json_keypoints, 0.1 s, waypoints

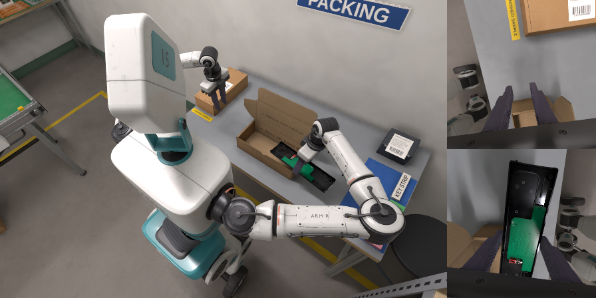R 427 -253 129, 2 13 -99, -99 17 0, 74. L 465 191 200, 9 0 -100, 100 -4 9, 34. Base. Camera -110 -385 976, 40 43 -81, 62 -78 -10
{"right": {"points": [425.1, -268.8, 248.1, 473.7, -260.9, 129.1, 381.3, -245.3, 129.2]}, "left": {"points": [454.3, 191.3, 319.3, 491.9, 189.6, 202.2, 437.9, 192.0, 197.4]}, "base": [0.0, 0.0, 0.000]}

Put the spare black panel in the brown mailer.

{"right": {"points": [455.9, -166.1, 248.1, 503.2, -157.1, 129.4, 414.7, -142.3, 129.2]}, "left": {"points": [454.7, 191.5, 318.6, 491.9, 189.5, 201.4, 438.0, 192.4, 196.8]}}
